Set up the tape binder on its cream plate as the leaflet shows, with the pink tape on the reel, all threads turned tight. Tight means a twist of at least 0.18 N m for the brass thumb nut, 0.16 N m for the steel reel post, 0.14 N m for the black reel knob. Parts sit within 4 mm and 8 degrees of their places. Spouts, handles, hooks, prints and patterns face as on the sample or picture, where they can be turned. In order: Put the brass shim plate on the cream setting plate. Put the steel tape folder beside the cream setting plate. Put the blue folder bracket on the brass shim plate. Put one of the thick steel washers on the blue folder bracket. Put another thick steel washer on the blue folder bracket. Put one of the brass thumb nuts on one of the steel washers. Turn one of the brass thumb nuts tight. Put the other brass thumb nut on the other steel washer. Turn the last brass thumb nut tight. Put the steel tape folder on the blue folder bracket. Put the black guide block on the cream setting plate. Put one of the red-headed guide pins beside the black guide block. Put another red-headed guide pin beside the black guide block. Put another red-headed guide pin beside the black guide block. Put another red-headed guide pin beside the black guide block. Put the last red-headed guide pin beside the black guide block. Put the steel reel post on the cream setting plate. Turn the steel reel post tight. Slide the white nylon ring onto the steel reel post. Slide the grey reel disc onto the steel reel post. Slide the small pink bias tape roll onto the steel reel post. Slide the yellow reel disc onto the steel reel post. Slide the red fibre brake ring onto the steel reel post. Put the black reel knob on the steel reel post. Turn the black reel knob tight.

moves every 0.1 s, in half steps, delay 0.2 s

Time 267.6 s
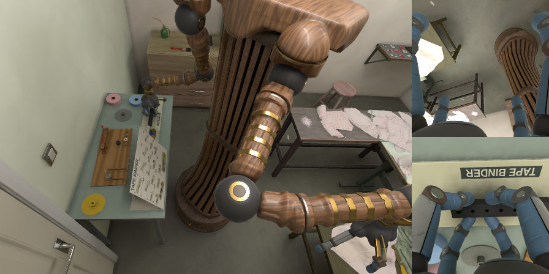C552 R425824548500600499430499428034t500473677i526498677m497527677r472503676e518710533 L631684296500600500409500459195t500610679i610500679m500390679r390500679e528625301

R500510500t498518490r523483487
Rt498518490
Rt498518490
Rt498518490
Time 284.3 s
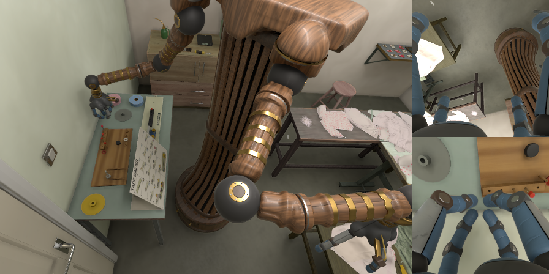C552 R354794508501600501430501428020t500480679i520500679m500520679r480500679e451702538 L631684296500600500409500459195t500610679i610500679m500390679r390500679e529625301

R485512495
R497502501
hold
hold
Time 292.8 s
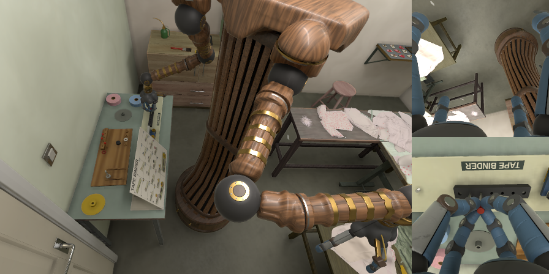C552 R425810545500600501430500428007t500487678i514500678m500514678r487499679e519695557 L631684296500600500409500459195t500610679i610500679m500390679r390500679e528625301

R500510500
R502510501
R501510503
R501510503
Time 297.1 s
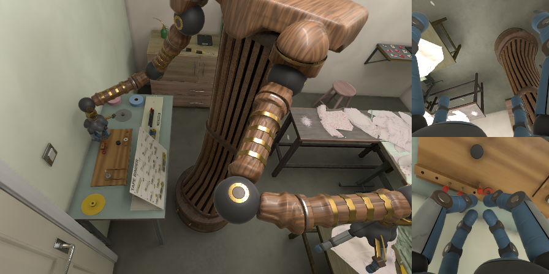C552 R361798467501600501472501404020t500480679i520500679m500520679r480500679e446706524 L631684296500600500409500459195t500610679i610500679m500390679r390500679e529625301

R502518501
R502540501
R501554503
R501558503
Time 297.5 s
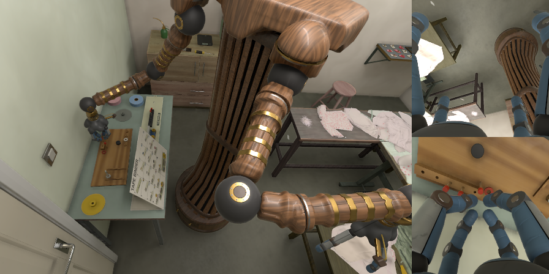C552 R361799467500600500472500404020t500480679i520500679m500520679r480500679e446706523 L631684296500600500409500459195t500610679i610500679m500390679r390500679e529625301

R502552501e492504476
R504540502e493504479
R503526504e494502486
R501514503
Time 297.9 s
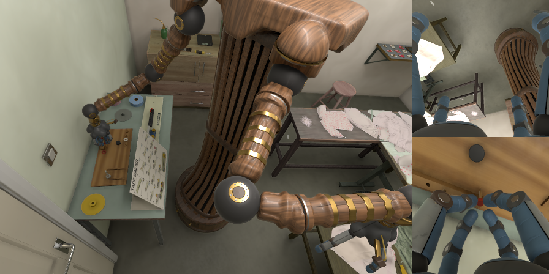C552 R361810467500600500473500404020t500480679i520500679m500520679r480500679e445707519 L631684296500600500409500459195t500610679i610500679m500390679r390500679e529625301

hold
R502500501500500500500
Rt500503500i497500500m500498500r503500500
Rt500505500i495500500m500495500r505500500
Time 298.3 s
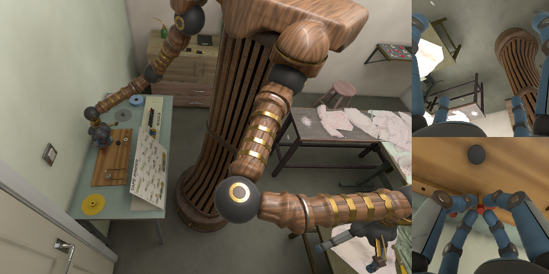C552 R361816467500600500472500404020t500480679i520500679m500520679r480500679e444707518 L631684296500600500409500459195t500610679i610500679m500390679r390500679e529625301

Ri495500500r506500500
Rt500505500i494500500m500495500r506500500
Rt500505500i494500500m500495500r506500500
Rt500501500i499500499m500499500r502500499
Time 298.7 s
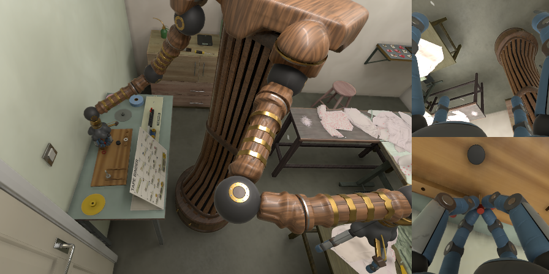C552 R361816467500600500472500404012t500484679i516500679m500516679r484500679e444707518 L631684296500600500409500459195t500610679i610500679m500390679r390500679e529625301

Rt500504497i492500495m500493495r508500495
Rt500508494i486500491m500486491r515500491
Rt500512492i481500488m500482488r519500488
Rt500511493i482500489m500483490r518500489
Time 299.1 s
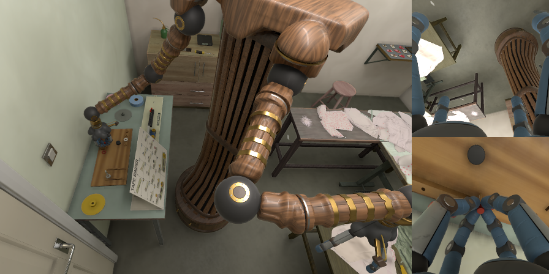C552 R361816467500600500472500404009t500486679i514500679m500515679r486500679e444707518 L631684296500600500409500459195t500610679i610500679m500390679r390500679e529625301

Ri483500490
Rt500510494
Rm500484491
R501494503
R501480503500502500500
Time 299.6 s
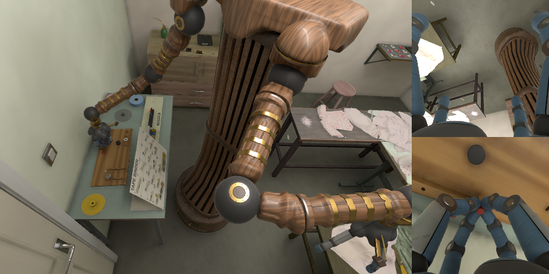C552 R361816467500600500472500404007t500487678i514500678m500514678r487500679e444707518 L631684296500600500409500459195t500610679i610500679m500390679r390500679e529625301

R505464504500504500500
R519452520500506500500
R533450538500510500500
R543458550498512499500e548502548
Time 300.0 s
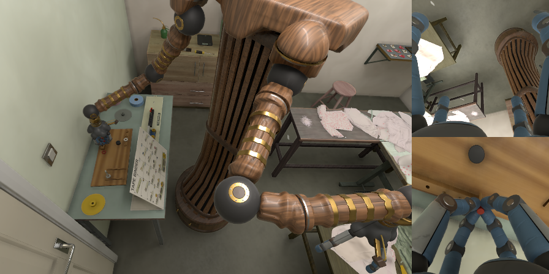C552 R361810468500600500471500404007t500487678i514500678m500514678r487500679e445707519 L631684296500600500409500459195t500610679i610500679m500390679r390500679e529625301

R551470556498510499500e534486568
R555478565501510498500e525472586
R563486571501510498500e531468588
R567490577499512497500e551476574
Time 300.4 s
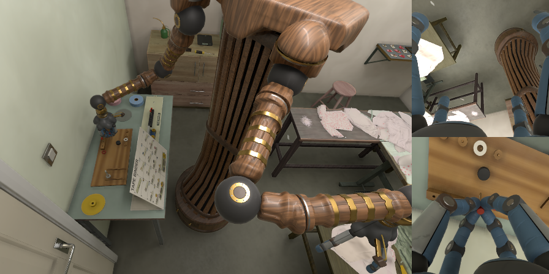C552 R369803477499600499464499407007t500487678i514500678m500514678r487500679e457707531 L631684296500600500409500459195t500610679i610500679m500390679r390500679e529625301

R570490581499512497500e567484559
R572488581499512497500e572484553
R574490580499512497500e574480549
R574490580500512496500e573476546
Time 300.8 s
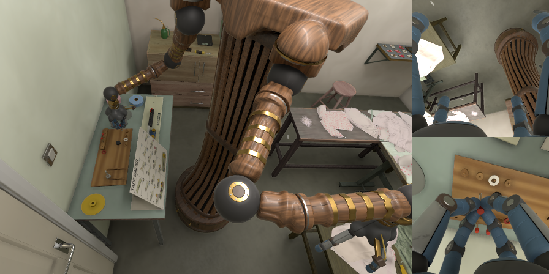C552 R385800495498600500455499411007t500487678i514500678m500514678r487500679e469702548 L631684296500600500409500459195t500610679i610500679m500390679r390500679e529625301

R572490581502512496500e572474544
R570490581501514498500e573472542
R570492581499514497500e574468540
R570492581499512497500
